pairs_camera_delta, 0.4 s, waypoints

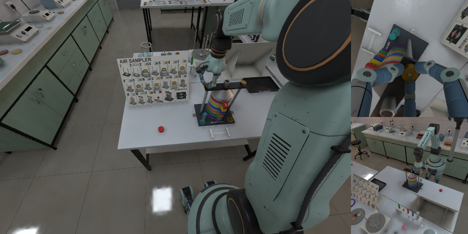R 163 -159 611, 0 56 83, -7 -83 56, 19, tips 0 -17 146, 17 7 146, -15 9 146. Base. Head -12 56. Camera 679, 0 -56 -83

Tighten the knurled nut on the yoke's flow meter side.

position x=-1 y=-1 z=-1 rotation rx=-0.1 ry=+7.5 rz=+11.8 grip=-15 thumb thumb_x=+0 thumb_y=+20 thumb_z=-11 index index_x=-28 index_y=-9 index_z=-17 middle middle_x=+20 middle_y=-20 middle_z=-16 | base forward=+0 left=+0 turn_left=+0.0
